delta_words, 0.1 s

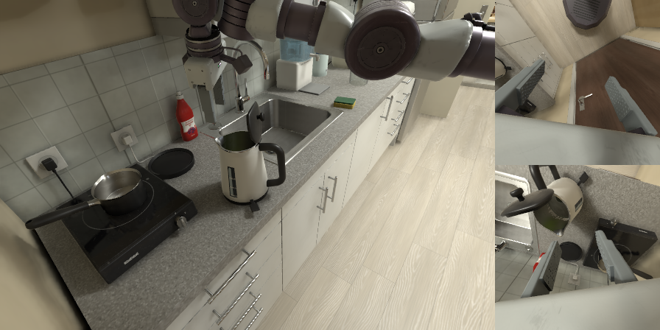R -95 243 529, -5 98 20, -25 18 -95, 57. L 310 94 122, 0 100 0, 7 0 -100, 104. Camera 1495, -6 61 79, 100 9 0

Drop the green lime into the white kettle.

R up 3 near 4 tipaway 0 L away 1 tipaway 0
